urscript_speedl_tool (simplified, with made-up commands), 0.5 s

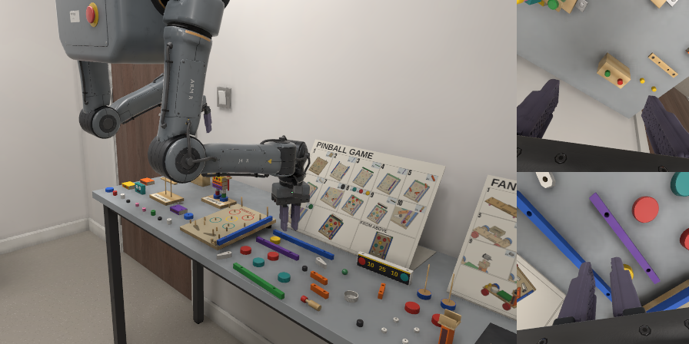R 102 465 1062, 2 100 2, -95 2 -30, 21. L -225 284 1528, 11 97 20, -94 4 33, 94. Base. Camera 536, 1 28 96, 100 -3 0

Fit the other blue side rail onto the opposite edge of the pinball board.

right: speedl(in_tool([0.059, -0.103, 0.044, -0.04, 0.00, -0.86]), a=5)
right: rq_move(199)
left: speedl(in_tool([0.000, 0.000, 0.000, 0.00, 0.00, 0.00]), a=5)
left: rq_move(0)
set_base([0.000, 0.000, 0.000])
